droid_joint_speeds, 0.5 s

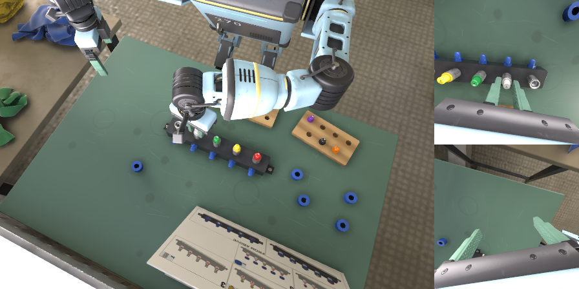R joints 156 68 -98 117 -69 104 -60, 420 -335 991, 0 0 -100, -93 -37 0, 110. L joints 135 8 -89 78 100 -95 57, 539 -10 930, 0 0 -100, -23 -97 0, 24. Torso joints 303. Base. Camera 819 156 1628, -34 -13 -93, -32 95 -1

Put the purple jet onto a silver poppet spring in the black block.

[0.00, 0.00, 0.00, 0.00, 0.00, 0.00, 0.00, 0.00, 0.06, 0.02, 0.05, 0.01, 0.04, -0.07, 0.00, 0.75, 0.000, 0.000, 0.000, 0.000]
